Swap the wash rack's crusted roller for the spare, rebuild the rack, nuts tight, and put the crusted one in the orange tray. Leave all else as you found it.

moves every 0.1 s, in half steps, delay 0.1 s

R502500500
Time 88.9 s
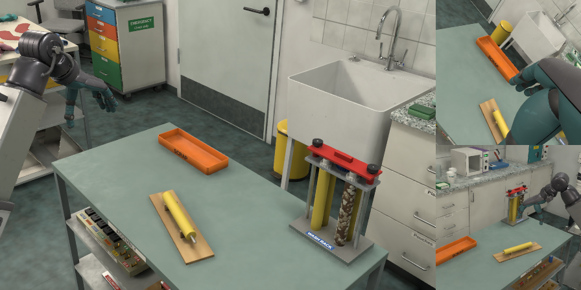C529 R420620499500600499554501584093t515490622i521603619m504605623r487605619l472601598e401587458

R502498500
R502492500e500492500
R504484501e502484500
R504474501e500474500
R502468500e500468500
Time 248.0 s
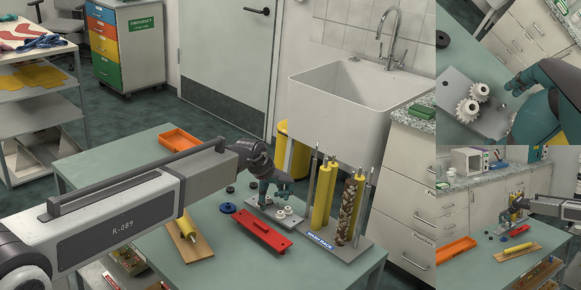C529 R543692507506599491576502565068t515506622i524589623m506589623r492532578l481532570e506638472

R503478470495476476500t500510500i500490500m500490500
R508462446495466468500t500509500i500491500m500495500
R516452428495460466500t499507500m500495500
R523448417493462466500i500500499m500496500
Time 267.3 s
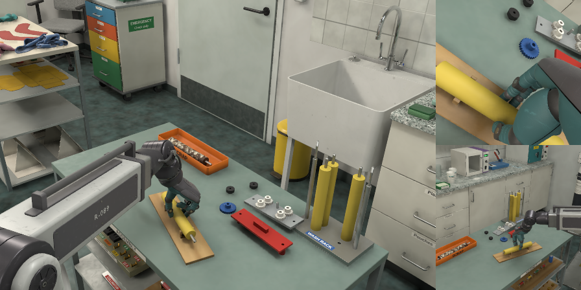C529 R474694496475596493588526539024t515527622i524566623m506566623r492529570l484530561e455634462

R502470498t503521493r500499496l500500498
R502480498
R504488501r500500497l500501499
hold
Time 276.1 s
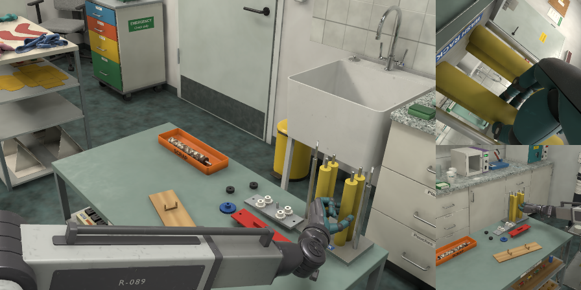C529 R582675472591505542458498591024t515526622i525565623m505566622r492529564l483531556e527661417

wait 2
Rm500493497
R500500498500500502500t501510497i499494499m500496499r500500499
Rt500499500i500501500m499500500r500500499l500500499
Rm500501500r499500500l499500500
R502500500498500500500t500499500r499500500l500500501
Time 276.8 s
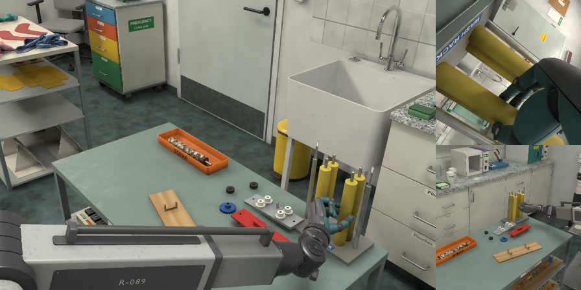C529 R582675472591506542458498591028t515524623i525567623m505567623r491529564l482531556e527661417

Ri500501500m500501500r500500501l500500501
R502500500500500500500t500499500i500501500m500501500r501500500l501500500
Rt500495500i500506500m500505500r500500501l501500501
R500500498t500493500i499509500m500508500r500501505l500500507
R495500495t500495500m501507500r500501506l500500506
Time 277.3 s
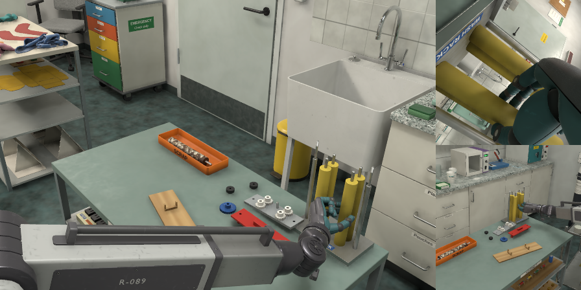C529 R582675472591506542458499591037t515520622i525572623m505572623r492529567l483531558e527661417

R489500493l500500507
R480500489r500501503l500499506
R471498485m500501500r500501503l500500506
R469498483r499501503
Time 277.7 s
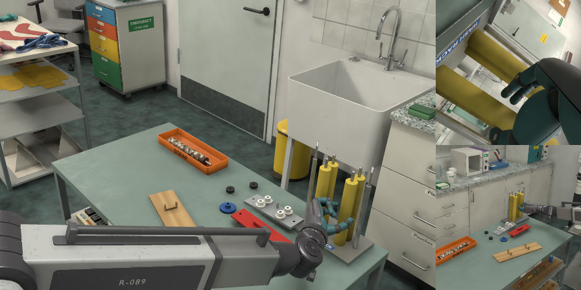C529 R578675470591506542458499591043t515518622i524577623m506576623r492530572l482531565e523660415

R473500484r499501503
R480500487r499501503l500501502
R489500493l501501502
R497500497r500500502l501501502
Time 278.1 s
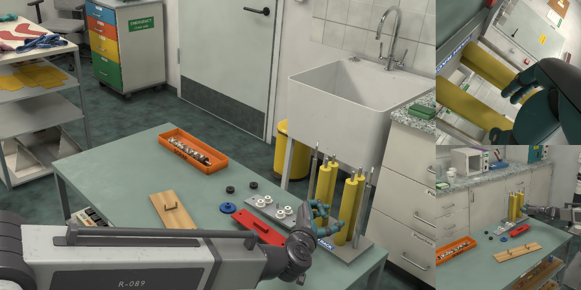C529 R573675468591505542458499591044t515518622i524577623m506577623r491531577l482531569e518660412

hold
hold
R500502500494498492500l500501501
R496500501485494482500t500497500i500504500m500504500
